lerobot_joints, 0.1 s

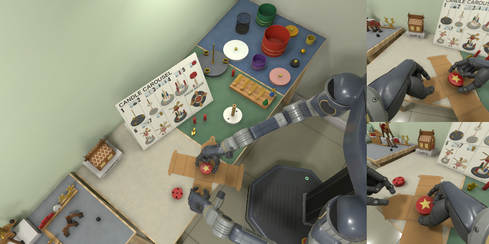R joints 40 21 -77 94 7 -50 69, 515 2 24, 14 58 -81, 97 -23 0, 44, tips 15 6 124, 15 87 125, 6 43 73, -10 40 62, -21 39 57. L joints 62 30 -74 92 57 -54 19, 520 113 54, -4 -64 -77, -100 6 0, 10, tips 15 -29 124, 15 -64 126, 6 -44 74, -10 -40 66, -21 -39 60. Torso joints 497. Base. Camera 469 409 1363, 13 -41 -90, -98 -18 -5
{"right_j1.pos": 40.3, "right_j2.pos": 21.3, "right_j3.pos": -76.7, "right_j4.pos": 94.2, "right_j5.pos": 6.8, "right_j6.pos": -50.3, "right_j7.pos": 68.9, "right_grip.pos": 46, "right_thumb_x.pos": 14.7, "right_thumb_y.pos": 6.1, "right_thumb_z.pos": 124.3, "right_index_x.pos": 14.6, "right_index_y.pos": 86.8, "right_index_z.pos": 125.2, "right_middle_x.pos": 6.0, "right_middle_y.pos": 43.0, "right_middle_z.pos": 72.5, "right_ring_x.pos": -9.9, "right_ring_y.pos": 40.2, "right_ring_z.pos": 61.7, "right_little_x.pos": -21.4, "right_little_y.pos": 39.3, "right_little_z.pos": 57.3, "left_j1.pos": 61.8, "left_j2.pos": 30.1, "left_j3.pos": -73.8, "left_j4.pos": 91.7, "left_j5.pos": 56.9, "left_j6.pos": -54.2, "left_j7.pos": 18.7, "left_grip.pos": 10, "left_thumb_x.pos": 15.2, "left_thumb_y.pos": -29.3, "left_thumb_z.pos": 124.5, "left_index_x.pos": 15.2, "left_index_y.pos": -63.8, "left_index_z.pos": 125.6, "left_middle_x.pos": 6.3, "left_middle_y.pos": -43.9, "left_middle_z.pos": 74.2, "left_ring_x.pos": -9.9, "left_ring_y.pos": -40.0, "left_ring_z.pos": 66.2, "left_little_x.pos": -21.2, "left_little_y.pos": -39.0, "left_little_z.pos": 59.9, "t1.pos": 496.5, "forward.pos": 0.0, "left.pos": 0.0, "turn_left.pos": 0.0}

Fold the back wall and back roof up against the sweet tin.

{"right_j1.pos": 39.9, "right_j2.pos": 21.6, "right_j3.pos": -76.5, "right_j4.pos": 94.5, "right_j5.pos": 7.0, "right_j6.pos": -50.8, "right_j7.pos": 69.1, "right_grip.pos": 46, "right_thumb_x.pos": 14.6, "right_thumb_y.pos": 6.4, "right_thumb_z.pos": 124.3, "right_index_x.pos": 14.7, "right_index_y.pos": 86.5, "right_index_z.pos": 125.2, "right_middle_x.pos": 6.0, "right_middle_y.pos": 43.8, "right_middle_z.pos": 73.9, "right_ring_x.pos": -9.9, "right_ring_y.pos": 41.3, "right_ring_z.pos": 64.7, "right_little_x.pos": -21.1, "right_little_y.pos": 39.2, "right_little_z.pos": 58.0, "left_j1.pos": 61.8, "left_j2.pos": 30.1, "left_j3.pos": -73.8, "left_j4.pos": 91.7, "left_j5.pos": 56.9, "left_j6.pos": -54.2, "left_j7.pos": 18.7, "left_grip.pos": 10, "left_thumb_x.pos": 15.4, "left_thumb_y.pos": -29.3, "left_thumb_z.pos": 124.8, "left_index_x.pos": 14.9, "left_index_y.pos": -64.4, "left_index_z.pos": 125.7, "left_middle_x.pos": 5.7, "left_middle_y.pos": -43.7, "left_middle_z.pos": 74.0, "left_ring_x.pos": -9.9, "left_ring_y.pos": -39.9, "left_ring_z.pos": 66.5, "left_little_x.pos": -20.9, "left_little_y.pos": -39.0, "left_little_z.pos": 60.3, "t1.pos": 496.6, "forward.pos": 0.0, "left.pos": 0.0, "turn_left.pos": 0.0}
